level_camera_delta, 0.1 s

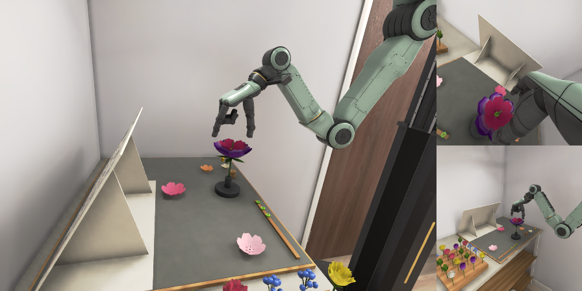R 63 165 664, 1 100 0, -97 1 -26, 66, tips 21 0 149, 19 117 150, 8 52 90, -13 49 79. Base. Camera 391, 3 31 95, 100 -9 0

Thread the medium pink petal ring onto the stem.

R500500500500500500514t498487499i501508498m500500500r500500499 B500500500
